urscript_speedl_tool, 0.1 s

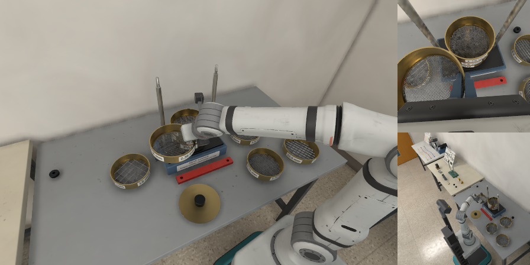R -2 509 496, -20 82 54, 94 1 33, 4. Base. Camera 1489, 2 70 71, 100 -3 0

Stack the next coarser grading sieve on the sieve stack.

speedl(in_tool([0.132, 0.190, 0.066, -0.37, 0.00, 0.53]), a=5)
rq_move(255)
set_base([0.000, 0.000, 0.00])
